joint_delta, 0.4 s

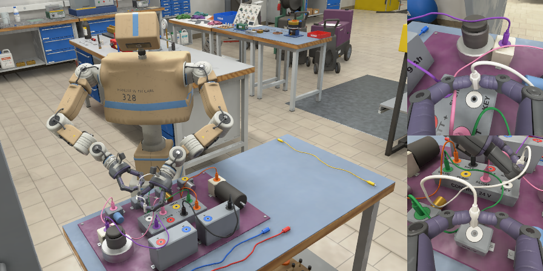R joints 56 18 -76 80 -21 -12 149, 512 61 85, 43 78 -45, 87 -49 0, 6, tips 0 -13 130, 0 10 130. L joints 55 23 -60 70 -21 -23 151, 651 115 91, 75 -43 -50, -49 -87 0, 7, tips 0 12 130, 0 -11 131. Torso joints 496. Base. Camera 1699 462 906, -89 -10 -44, -9 99 -4

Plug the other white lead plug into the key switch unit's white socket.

R430501479449639595417494t500514491i500476482 L480502488480528520475493t500487492i500521487 T499 B500500500
